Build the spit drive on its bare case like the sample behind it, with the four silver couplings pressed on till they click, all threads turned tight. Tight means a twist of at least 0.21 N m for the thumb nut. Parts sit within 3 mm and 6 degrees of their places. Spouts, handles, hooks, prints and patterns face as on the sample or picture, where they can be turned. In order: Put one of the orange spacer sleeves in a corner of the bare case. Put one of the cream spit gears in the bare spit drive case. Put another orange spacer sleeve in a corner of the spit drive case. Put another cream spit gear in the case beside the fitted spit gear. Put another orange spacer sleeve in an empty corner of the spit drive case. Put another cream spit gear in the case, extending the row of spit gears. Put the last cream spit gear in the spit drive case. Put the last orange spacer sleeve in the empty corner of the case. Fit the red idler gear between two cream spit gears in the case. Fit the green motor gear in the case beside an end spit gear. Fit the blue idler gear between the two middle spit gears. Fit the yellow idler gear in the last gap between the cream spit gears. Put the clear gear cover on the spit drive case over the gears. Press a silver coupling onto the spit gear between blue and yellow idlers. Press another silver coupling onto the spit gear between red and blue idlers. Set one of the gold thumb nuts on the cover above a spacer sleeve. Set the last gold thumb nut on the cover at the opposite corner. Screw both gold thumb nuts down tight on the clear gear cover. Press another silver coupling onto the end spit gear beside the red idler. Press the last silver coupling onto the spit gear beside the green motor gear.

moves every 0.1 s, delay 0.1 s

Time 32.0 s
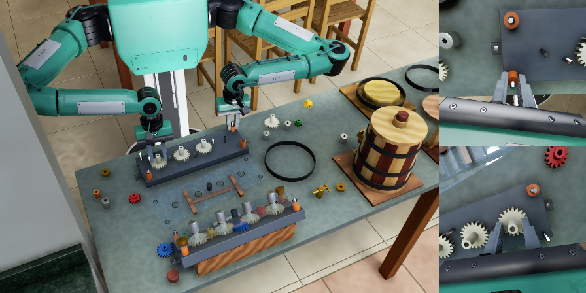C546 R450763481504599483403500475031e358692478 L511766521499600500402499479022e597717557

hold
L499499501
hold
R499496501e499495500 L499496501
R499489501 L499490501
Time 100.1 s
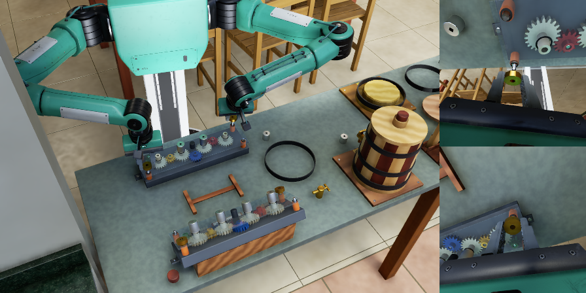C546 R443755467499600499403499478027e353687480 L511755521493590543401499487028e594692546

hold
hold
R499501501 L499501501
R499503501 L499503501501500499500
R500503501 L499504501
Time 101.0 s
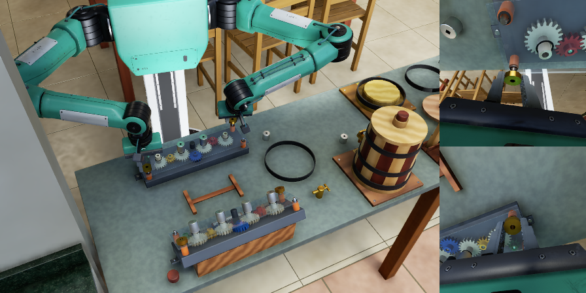C546 R443758467500600501403500478027e353689480 L511758522494589544401500487028e593694545

R499501501 L499501501
R499500501
hold
L500501501499499500511
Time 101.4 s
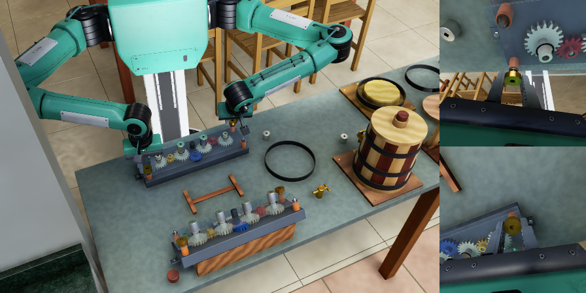C546 R443759467500600500403500478027e353689480 L511759521494589545401499488027e593694545

hold
L499500501500500500500
hold
L499499501499500500500
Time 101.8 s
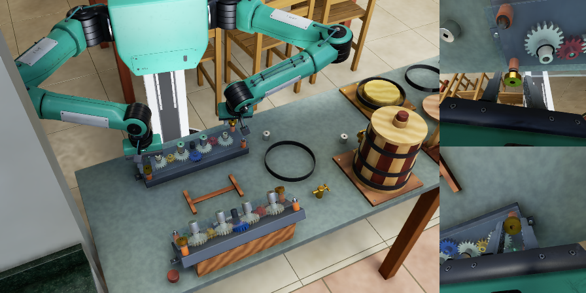C546 R443759467500600500403500478027e353689480 L511759521494589544401499488038e593695545

L499499501494500499500
L500500501489500498500
L500500501486500498500
L499500501484500498500
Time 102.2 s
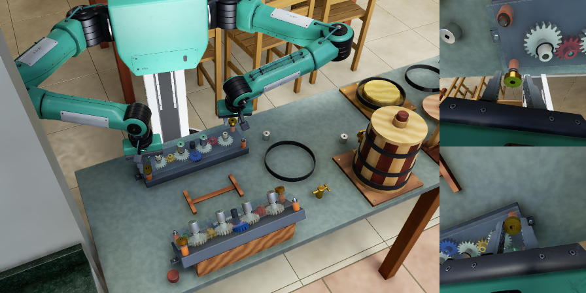C546 R443759467500600500403500478027e353689480 L511760522495594534401499488038e594694547

L499500500484500498500
L500500500484500497500
L499499500485500498500
L499499500488500499500
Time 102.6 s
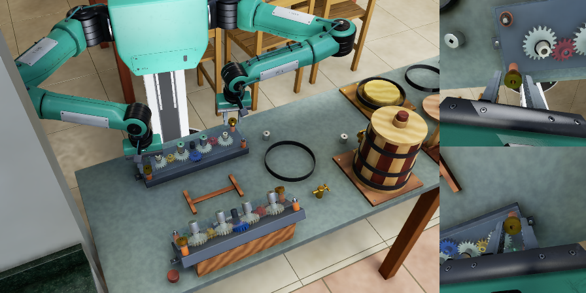C546 R443759467500600500403500478027e353689480 L511760521499600507401499488038e598693552

L499499500493500499500
hold
hold
hold
R499500501500523500500 L500499501500500500482
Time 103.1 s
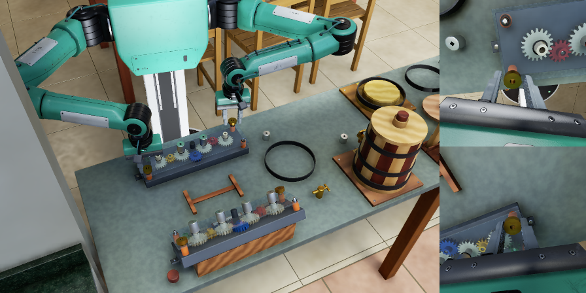C546 R443759467500600500403500478027e353689480 L511760521499600501401499488038e598693553

R499500501500545500500 L500499501500504500500e500496500
R499500501500552500500 L500499501500522500500e500496500
R498500501500553500500e500498500 L500500501500541500500
R498500501500553500500 L500500501500550500500
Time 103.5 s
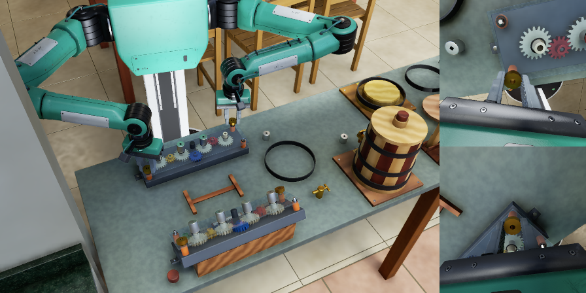C546 R443759467500600500405500531027e353689480 L511760521499600501400499503027e598692553

R498500501500552500500 L499500501500552500504
R498500501500552500500 L499500501500552500500e500497499
R498500501500553500500 L499500501500552500500
R497500501500553500500 L499500501500551500500
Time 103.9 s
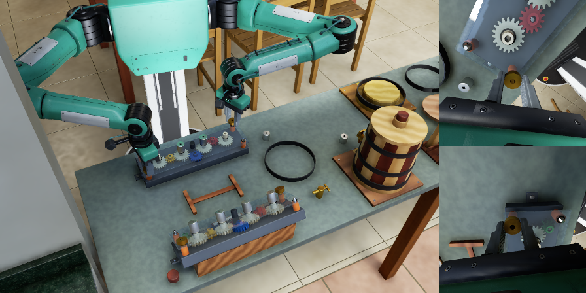C546 R443759467500600500465500594027e353689479 L511760521499600501438499579027e598690553

R497500502500553500500e500500500 L499500501500551500500
R497500502500553500500 L499500501500552500500
R497500502500553500500 L499500501500552500500e499497499
R497500502500553500500e500499500 L499500501500551500500
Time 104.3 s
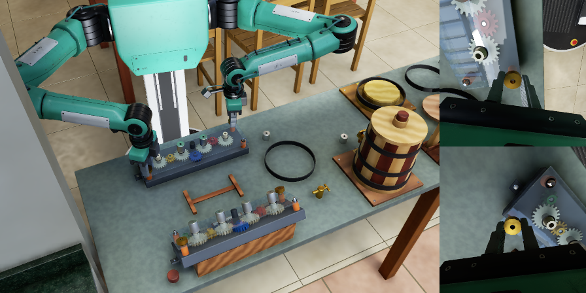C546 R443760467500600500534500594027e353689479 L511760521500600500503500600027e598690553

R498500503500553500500 L499500501500551500500
R498500503500553500500 L499500501501551500500
R498500503500553500500 L499500501501551500500
R498500503500552500500e500500500 L499500501500552500500e500496499
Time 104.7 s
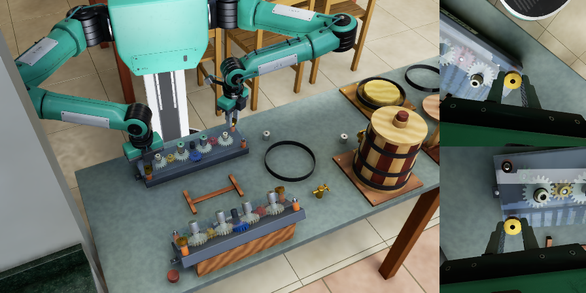C546 R443760467499600500595501531027e353689479 L511760521500600501579500561027e598689552

R498500503500552500500 L499500501500552500500
R498500503500553500500 L499500501501551500500
R499500503500553499500e500501500 L499500501500551500500
R499500503500553499500 L499500501500552500500
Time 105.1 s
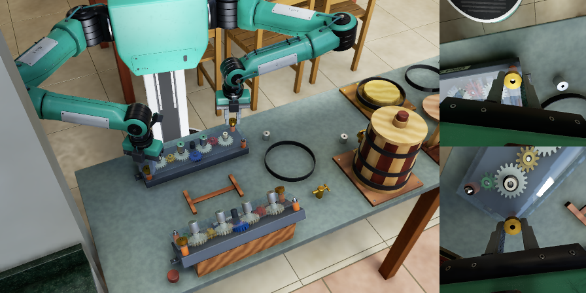C546 R443760467499600500593501462027e353689479 L511760521500600501600500496027e597688552

R499500503500552499500 L499500501500552500500e500497499
R499500503500552499500 L500500501500551500500
R500500503500549500500e500498500 L500500501501547500500
R500500503500531500500 L500500501501529500500e501498500
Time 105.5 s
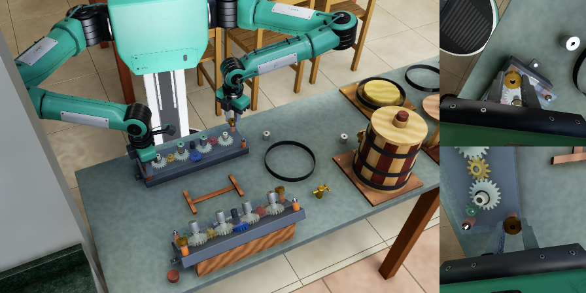C546 R443760467499600500538500407027e353689480 L511760521500600500567500426027e597687552

L500500501500510500500
R500500502500502500500 L500500501500502500500
hold
hold
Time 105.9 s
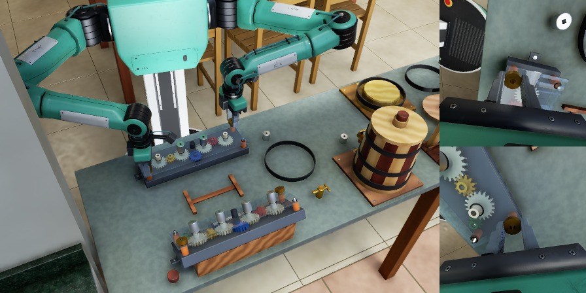C546 R443760467499600500511500401027e353687479 L511760521500600501545501411027e597686552

R500500502500500500511 L500500501500499500511
hold
R500500502
hold
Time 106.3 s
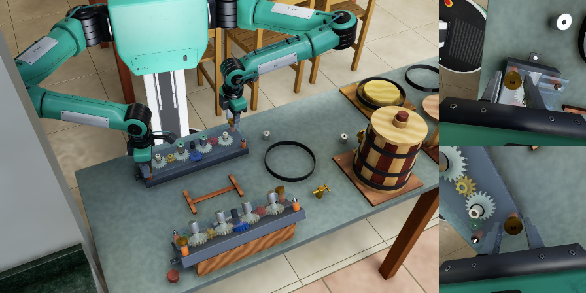C546 R443760467499600500511500401038e353688479 L511760521500600501546501411038e597686552

R499499501500496500500 L499498501500496500500
R499499500500478500500 L499498501500478500500
R500499500500459500500 L499499501500459500500
R500499501500451500500 L499500501500451500500
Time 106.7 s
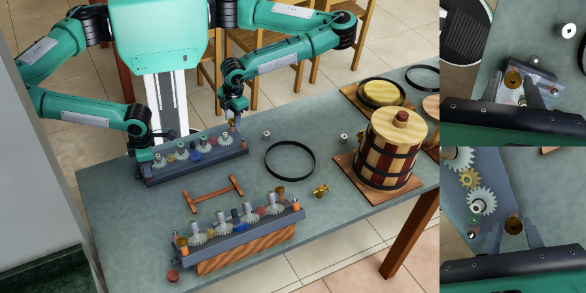C546 R443760467499600500534501406038e353688479 L511760521500600501565501424038e597686552

R500499501500449500500 L500500501500450500500e501501501
R499499501500449500500 L500499501500449500500
R499499501500449499500 L499499501500449499500
R499499501500449499500e501501500 L499499501500449499500
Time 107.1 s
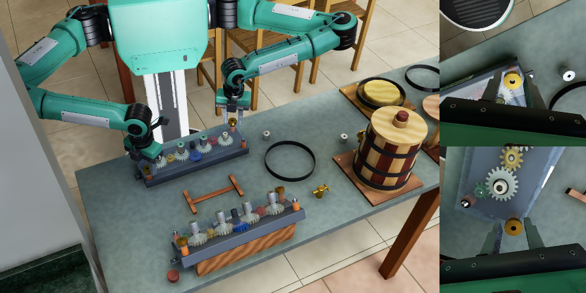C546 R443760467499600500590501457038e353689479 L511760521499600501600501492038e598688553

R499500500500449500500 L499499500499449499500
R500499500499449500500 L500499501499449500500e500502501
R500499501499449500500 L500499501500449500500
R499499501500449500500e500498500 L499499501500449500500
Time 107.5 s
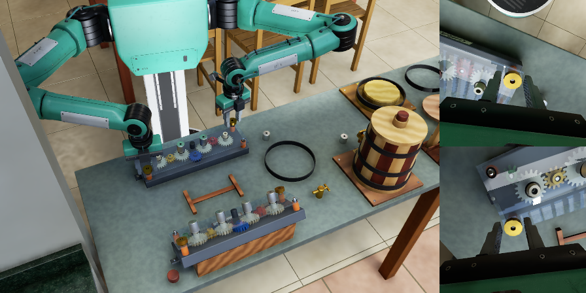C546 R443760467500600500594500534038e353689480 L511760521499600500576500565038e598689553

R499499501500449500500 L499500501500449500500e499501499
R499499501500449500500 L499500501500449500500
R500499501500449500500 L499499500500449500500
R500499500500449500500 L500499501500449499500
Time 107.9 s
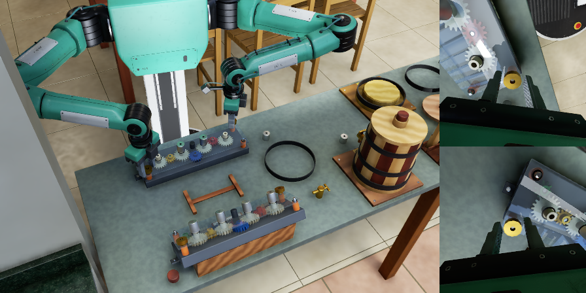C546 R443760467500600500534500594038e353689480 L511760521499600500498500600038e598690553

R499499500500449500500 L500499501500449499500e499500498
R499499501500449500500 L499499501500449500500
R499500501500449500500e500498500 L499499501500449500500
R500500501500449500500 L500500501500449500500e500501500
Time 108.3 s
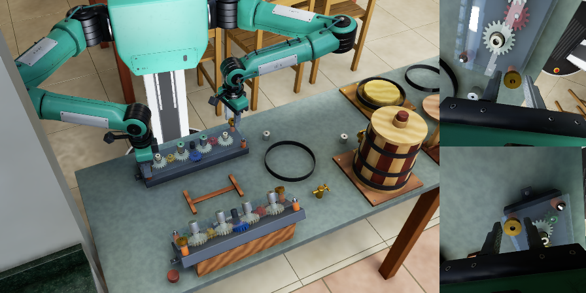C546 R443760467500600500466500594038e353689480 L511760521499600501435499576038e598690553

R500498501500449500500 L500499501500449500500
R499499501500450500500 L499499501500449500500
R499500501500450500500 L499500501500449500500
R499499500500449500500 L499499500500450500500e499500499
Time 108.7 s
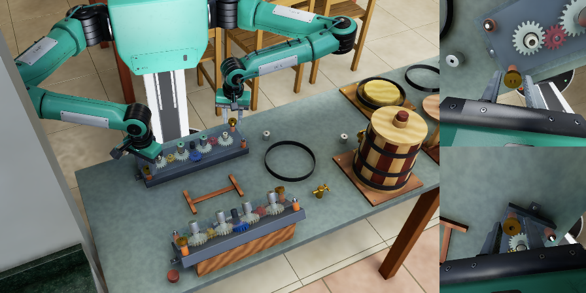C546 R443760467500600500406500534038e353689480 L511760521499600501400499498038e598692553

R499499501500449500500 L500499501500450499500
R499499501500449500500 L500499501500449499500
R500499501500449500500 L499499501500449500500
R500499501500449500500e503500499 L499499501499449500500
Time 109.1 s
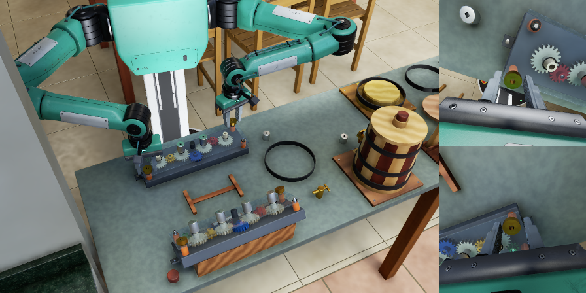C546 R442760467500600500409500458038e353690480 L511760521500600501431500428038e598693553

R500499501500452500500 L500499501499452500500
R499499501499471500500 L500499501500471500500
R499500501499490500500 L499500501500490500500
hold
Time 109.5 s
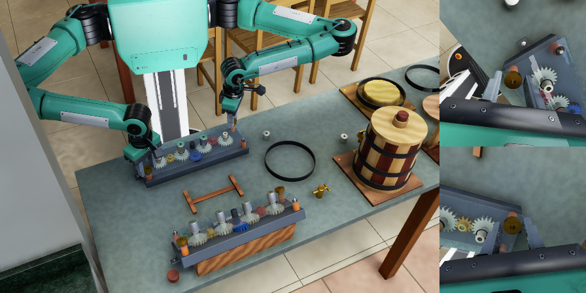C546 R442760467500600500437500422038e353690480 L511760521499600501469501405038e598694553

hold
R500499500500501500482 L500499501500501500482
hold
hold
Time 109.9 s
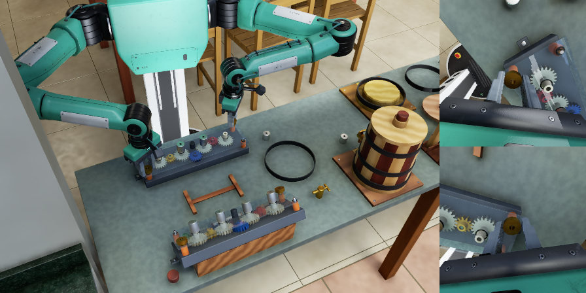C546 R443760467500600500438500422027e353690479 L511760521499600501470500405027e598694553

hold
R499499500500504500500 L500499501500503500500
R499499500500522500500 L500499501500522500504
R499499500500541500504 L500499501500542500500
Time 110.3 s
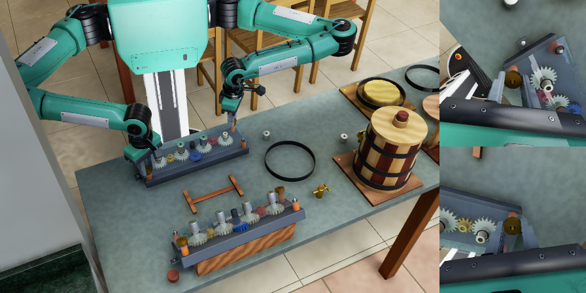C546 R443760467500600500432500426027e353690479 L511760521499600501463500407027e598694553

R499499500500550500500 L500499501500550500500e499497498
R499499500500552500500 L500499501500551500500
R499499500500552500500 L500499501500551500500
R499499500500552500500e500499500 L500499501500551500500e499496499
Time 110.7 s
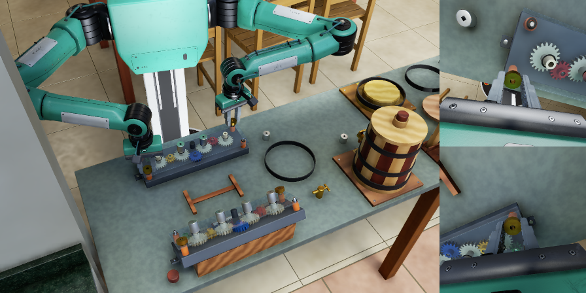C546 R443760467499600500400500492027e353690479 L511760521499600500410500457027e598693553

R498499500500552500500 L500499501500551500500
R498499500500552500500 L500499501500551500500
R498499500500552500500 L500499501500551500500e500497500
R498499500500552500500 L500499501500551500500
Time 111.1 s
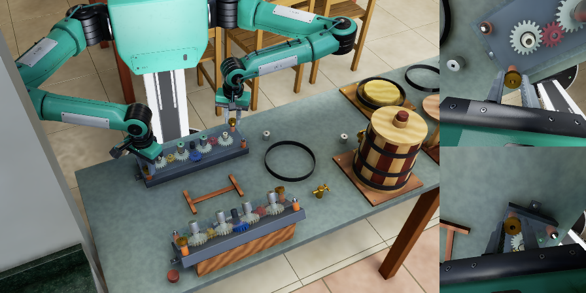C546 R443760467500600500424499564027e353690479 L511760521499600500406499534027e598692553

R498499500500552500500e500500500 L500499501500551500500
R498499500500552500500 L500499501500551500500
R498499500500552500500 L500499501501551500500e500495499
R498499500500552500500 L499499501501551500500
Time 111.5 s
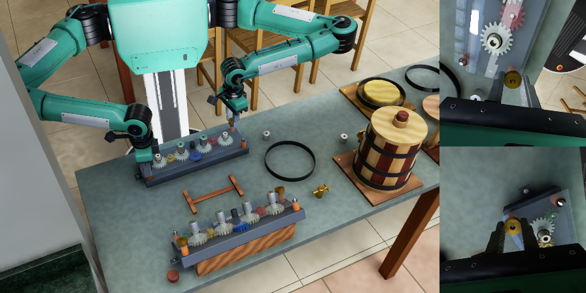C546 R443760467500600500501500600027e353691479 L511760521499600500466499594027e598690553

R498499501499552500500e500499500 L499499501500551500500
R498499501499552500500 L499499501500551500500
R498499501500551500500 L500499501501551500500
R498499501500551500500 L500499501500551500500e500496500
